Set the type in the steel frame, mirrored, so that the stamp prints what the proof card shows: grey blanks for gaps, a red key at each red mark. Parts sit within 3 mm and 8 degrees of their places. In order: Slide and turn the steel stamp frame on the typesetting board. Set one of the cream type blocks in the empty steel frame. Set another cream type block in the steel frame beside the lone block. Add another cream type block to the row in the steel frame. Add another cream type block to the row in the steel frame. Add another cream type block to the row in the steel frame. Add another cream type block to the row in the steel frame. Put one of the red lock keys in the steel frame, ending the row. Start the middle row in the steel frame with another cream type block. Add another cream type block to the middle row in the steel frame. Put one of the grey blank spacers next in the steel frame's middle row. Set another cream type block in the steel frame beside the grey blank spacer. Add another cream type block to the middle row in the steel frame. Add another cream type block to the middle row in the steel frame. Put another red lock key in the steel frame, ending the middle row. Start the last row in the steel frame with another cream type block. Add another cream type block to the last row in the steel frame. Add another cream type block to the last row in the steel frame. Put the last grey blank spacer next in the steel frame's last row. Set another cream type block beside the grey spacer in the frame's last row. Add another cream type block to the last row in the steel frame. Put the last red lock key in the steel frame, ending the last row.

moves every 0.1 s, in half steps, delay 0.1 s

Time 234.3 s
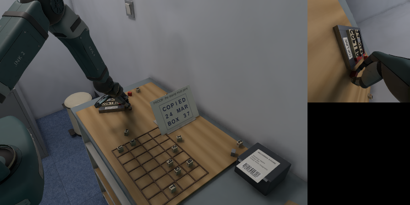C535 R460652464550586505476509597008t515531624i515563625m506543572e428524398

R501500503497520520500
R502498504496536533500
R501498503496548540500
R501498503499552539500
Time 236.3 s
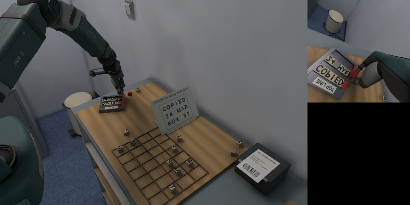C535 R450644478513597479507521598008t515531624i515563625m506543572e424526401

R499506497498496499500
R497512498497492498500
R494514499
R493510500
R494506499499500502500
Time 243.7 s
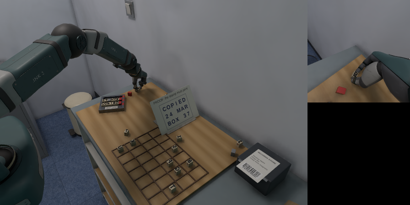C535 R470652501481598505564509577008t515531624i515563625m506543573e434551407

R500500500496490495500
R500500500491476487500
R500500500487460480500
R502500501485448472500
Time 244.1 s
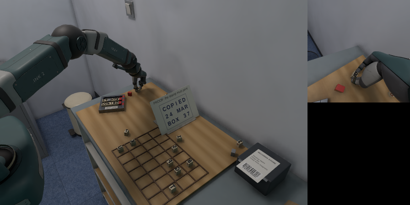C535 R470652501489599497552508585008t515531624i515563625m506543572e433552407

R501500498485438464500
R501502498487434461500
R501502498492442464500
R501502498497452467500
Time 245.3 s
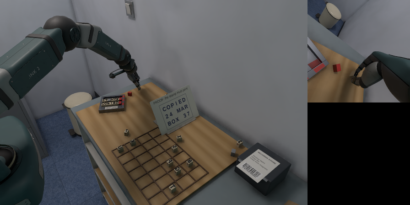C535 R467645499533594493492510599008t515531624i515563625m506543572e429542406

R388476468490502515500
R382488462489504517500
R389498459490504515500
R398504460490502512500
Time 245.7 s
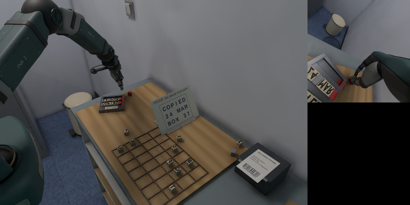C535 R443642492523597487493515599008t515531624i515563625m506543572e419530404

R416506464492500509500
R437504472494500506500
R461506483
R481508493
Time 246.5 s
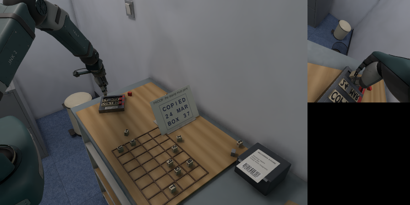C535 R429644485518597483492519598008t515531624i515563625m506543572e414526404

hold
R499506497499504502500
R498512496498508503500
R497514498497506505500
R494514501496502502500
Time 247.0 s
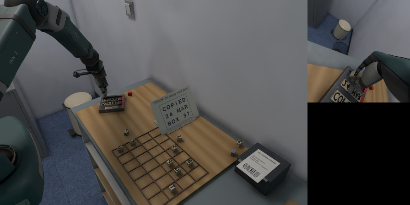C535 R428646485515597481495520598008t515531624i515563625m506543572e414527404

R494510501
R497508501
R499504502
R498502503
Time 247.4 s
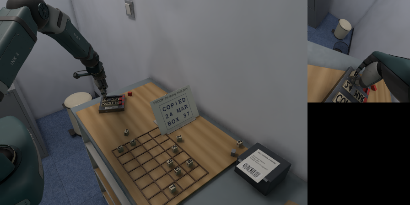C535 R428648485515597480494521598008t515531624i515563625m506543572e413529405

R498502499508500498500
R497502493518500497500
R496502491524500496500i500499500m500500499
R496504491524500496500
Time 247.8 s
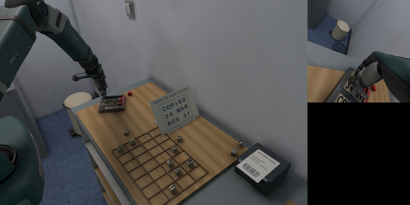C535 R427648485516598490495511599008t515531624i515563625m506543572e413526404

R500502493515500498500
hold
hold
R500502500500500500500
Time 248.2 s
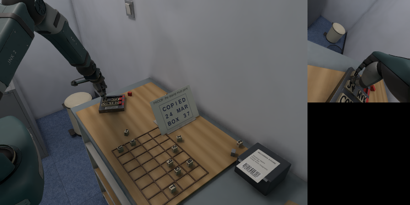C535 R427648484517598497495504600008t515531624i515564625m506543571e413525404

hold
hold
hold
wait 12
Rt500501500i500499500
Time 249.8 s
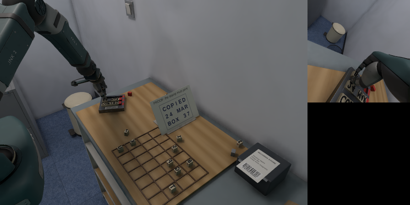C535 R427649484517598497495504600007t515531624i515564625m506543571e413526404

Rt500499500i500501500
Rt500497500i500503500
Rt500496500i500503500
hold
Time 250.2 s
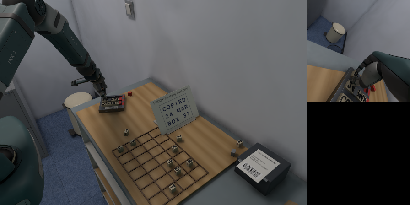C535 R427649484517598497495504600009t515531624i515566625m506543571e413526404

hold
Rt500496501
hold
Rt500495501
hold
Rt500494501
hold
Rt500493501
hold
R499500497
Rt501493501
hold
Rt501493501
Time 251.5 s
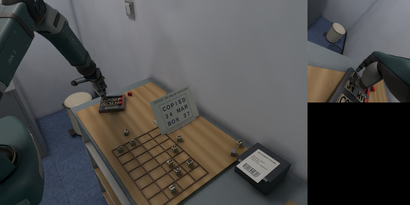C535 R427648485517598497495504600012t515528624i515567626m506543571e413525404

Rt501492501
R502498497500502500500t501491501i500502500
R507484497501504503500t501490501
R517472499502510504500t500490501
R548468502505524510500
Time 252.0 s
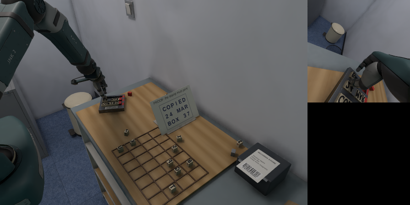C535 R429644484515599497500503600021t516520625i515569626m506543571e413523402

R581472506510540518500t499501500m500500501
R610480505515556526500t500505500m500500502
R625484500520568532500
R635490492525576535500t500504500m500500502
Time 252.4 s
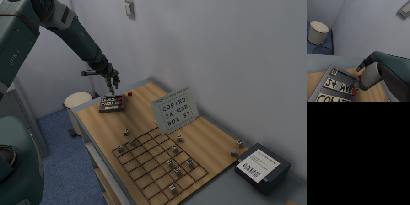C535 R451640485496600507542496591018t516523625i515569626m506543573e423523400

R637496484529578537500
R636500479530576538500
R635504473532574536500
R629508467531568534500
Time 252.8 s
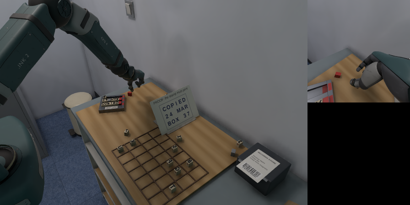C535 R475640483481593531580497560016t516525625i515569626m506543574e435527396

R619508464528560527500
R605508464524548522500
R588508468518538516500
R570506475514528511500
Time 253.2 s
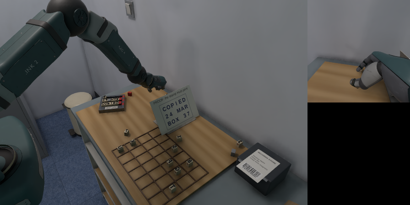C535 R496641477481583553596505527016t516525625i515569626m506543574e445531393

R552506481509518508500
R534508488505510503500
R519510493502504501500
R508506498
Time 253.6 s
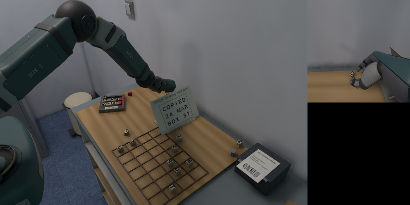C535 R504643475484579559598507518016t516525625i515569626m506543574e448534392

R504502500
R503500499500500500500
hold
R500500500
hold
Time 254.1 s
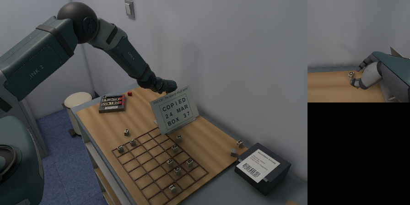C535 R504643475484579558598507518016t516525625i515569626m506543574e449535392

hold
R501500503494492494500
R500500507488482485500
R500500512480468476500
R499500516472456466500
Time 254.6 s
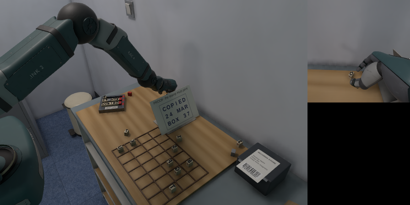C535 R504644476485585550596500529016t516525625i515569626m506543574e449535392

R500498519465444454500
R497500520459434448500
R496500518457430445500
R494502517457428445500
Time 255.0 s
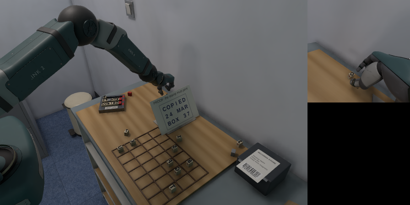C535 R505644479502598520570484570016t516525625i515569626m506543574e447537394

R492504516458428443500
R492506516460430444500
R493506515464436449500
R493504512468444457500
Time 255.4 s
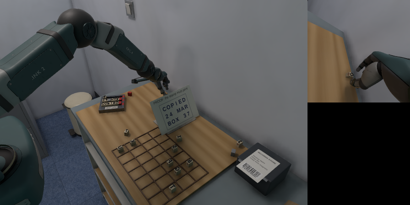C535 R505645482540592501516493598016t516525625i515569626m506543574e445540397

R495506508475454465500
R499506506480466471500
R501506506487478483500
R502506504492488490500
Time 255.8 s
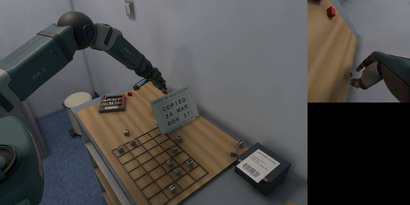C535 R505646483554584500494504600016t516525625i515569626m506543574e444542398

R502504504498494496500
R503502502499498497500
R502500501
hold
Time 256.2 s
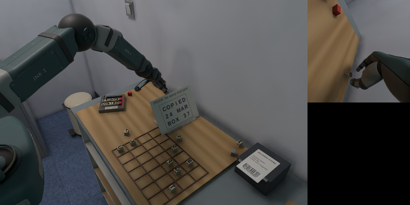C535 R506646484556583500491505599016t516525625i515569626m506543574e444543399

hold
R502516501
R505530503501500498500
R503536502
R502528501
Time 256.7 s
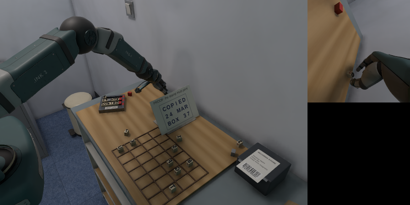C535 R506650484557582501491505600016t516525625i515569626m506543574e445547399

R500516500
hold
hold
hold
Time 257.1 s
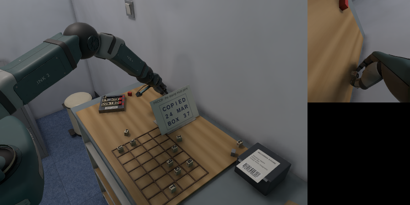C535 R506653484557582501491505600016t516525625i515569626m506543574e445549400

Rt500506500i500494500
hold
Rt499506500i500494500
Rt499505500i500494500
Rt499505500i500494500
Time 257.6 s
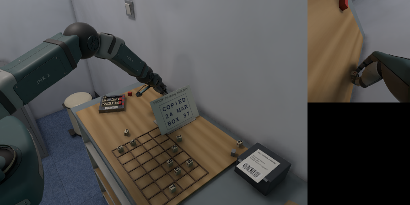C535 R506653484557582501491505600005t515532625i515561626m506543574e445549400

Rt500505500i501494500
Rt500502499
Rt501503499i501497499m500500499
hold
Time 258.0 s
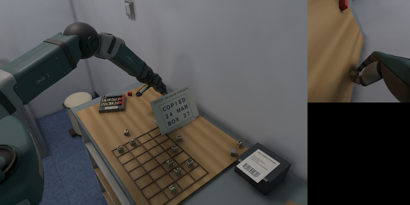C535 R506653484557582501491505600003t515533625i516559626m506543574e445549400

Rm500500498
hold
hold
R502500501498508511500
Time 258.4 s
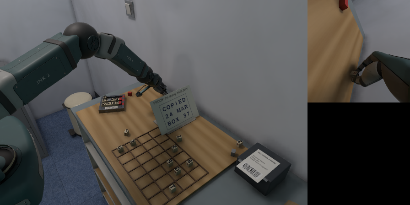C535 R506653484557582501491505600003t515533625i516559626m506543572e445549400

R502498501498518522500
R503498502501534536500
R505498503505548545500
R508498503510558549500
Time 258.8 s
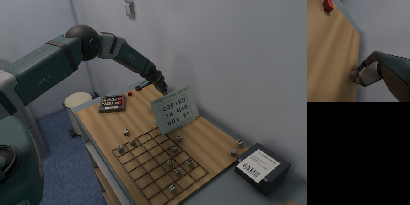C535 R506653484531595490518505598003t515533625i516559626m506543572e446552400

R506500501512564548500
R504500500517566544500
R503500499521568542500
R504500498526568538500
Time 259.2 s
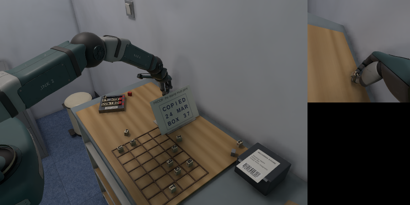C535 R506653484499600495555505583003t515533625i516559626m506543572e448555399

R505502496531568534500
R503502495537566531500
R500502493541564528500
R499504494542556524500
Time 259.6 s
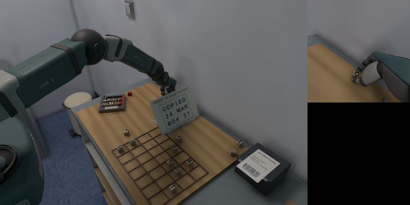C535 R505654485481595525587504549003t515533625i516559626m506543572e449551398

R499504494539546520500
R499504494532534513500
R500502496524522508500
hold
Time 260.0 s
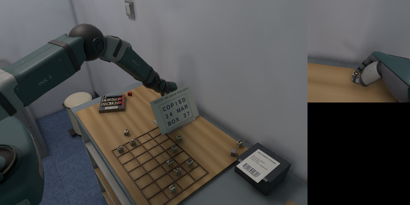C535 R505654485481584551596505527003t515533625i516559626m506543572e449549397

R500502500503504502500
hold
hold
Rt501502499i500498499
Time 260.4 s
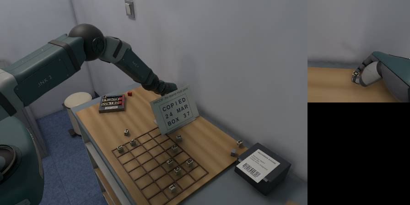C535 R505654485482583553597506525003t515533625i516559626m506543572e450549397

Rt500501500i500499500
Rt500499500i500501500
Rt500497500i500503500
Rt500495500i500505500
